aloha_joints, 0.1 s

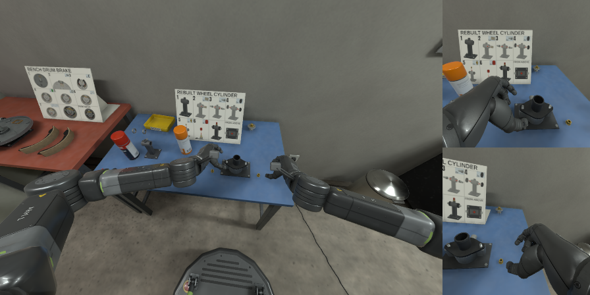R joints 61 53 -80 126 9 -69 114, 493 -140 95, 29 39 -87, 92 -38 13, 26, tips 15 18 124, 15 76 125, 6 43 74, -10 40 66, -21 39 59. L joints 63 44 -80 119 9 -59 116, 517 59 106, 25 -57 -78, -96 -27 -11, 40, tips 15 -9 124, 15 -84 125, 6 -44 74, -10 -40 66, -22 -39 59. Torso joints 179. Base. Head 7 40. Camera 161 10 611, 63 9 -77, 12 -99 -2
[1.103, 0.768, -1.404, 2.077, 0.154, -1.026, 2.030, 0.41, 0.015, -0.009, 0.124, 0.015, -0.084, 0.125, 0.006, -0.044, 0.074, -0.010, -0.040, 0.066, -0.022, -0.039, 0.059, 1.069, 0.918, -1.398, 2.200, 0.150, -1.207, 1.993, 0.28, 0.015, 0.018, 0.124, 0.015, 0.076, 0.125, 0.006, 0.043, 0.074, -0.010, 0.040, 0.066, -0.021, 0.039, 0.059, 0.179, 0.000, 0.000, 0.000, 0.119, 0.706]

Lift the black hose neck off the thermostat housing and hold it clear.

[1.033, 0.706, -1.368, 2.087, 0.043, -1.141, 2.197, 0.41, 0.015, -0.010, 0.124, 0.015, -0.084, 0.125, 0.006, -0.044, 0.073, -0.010, -0.040, 0.066, -0.022, -0.039, 0.059, 1.026, 0.900, -1.381, 2.229, 0.090, -1.325, 2.163, 0.27, 0.015, 0.018, 0.124, 0.015, 0.076, 0.125, 0.006, 0.044, 0.074, -0.010, 0.040, 0.065, -0.021, 0.039, 0.059, 0.179, 0.000, 0.000, 0.000, 0.116, 0.707]
